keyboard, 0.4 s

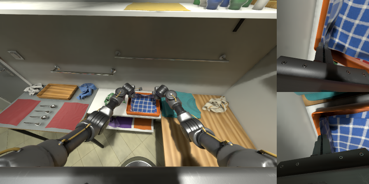R 156 689 567, -10 84 53, -6 52 -85, 3. L -41 686 582, 17 84 51, -6 53 -85, 3. Base. Head 0 49. Camera 808, 0 75 66, 100 0 0

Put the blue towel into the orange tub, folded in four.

R> a3 f26 s38 k10 j1 x3 L> a3 f24 s38 k10 j1 x2
